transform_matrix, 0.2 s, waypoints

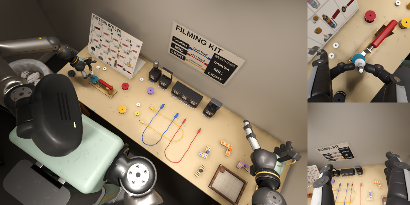R 399 -535 601, 92 9 -39, 2 -98 -20, 126, tips 0 -75 145, 23 74 147, 0 74 147, -23 74 147. L 453 400 127, 22 -34 -91, -83 -55 0, 19, tips 0 21 129, 23 -85 143, 0 -16 131, -23 -84 143. Base. Camera 64 -264 1217, 36 17 -92, 52 -86 4
right matrix: 0.401 0.017 0.916 0.399 -0.172 -0.981 0.094 -0.535 0.900 -0.195 -0.390 0.601; gripper: 0.126; thumb: 0.000 -0.075 0.145; index: 0.023 0.074 0.147; middle: 0.000 0.074 0.147; ring: -0.023 0.074 0.147
left matrix: 0.508 -0.832 0.222 0.453 -0.760 -0.555 -0.338 0.400 0.405 0.003 -0.914 0.127; gripper: 0.019; thumb: 0.000 0.021 0.129; index: 0.023 -0.085 0.143; middle: 0.000 -0.016 0.131; ring: -0.023 -0.084 0.143
base: 0.000 0.000 0.000

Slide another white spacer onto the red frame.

right matrix: 0.400 0.017 0.916 0.399 -0.173 -0.981 0.093 -0.535 0.900 -0.196 -0.389 0.601
left matrix: 0.466 -0.832 0.301 0.454 -0.694 -0.554 -0.460 0.399 0.550 0.006 -0.835 0.111; gripper: 0.005; thumb: 0.000 0.016 0.127; index: 0.023 -0.090 0.138; middle: 0.000 -0.007 0.126; ring: -0.023 -0.090 0.139
base: 0.000 -0.001 0.000
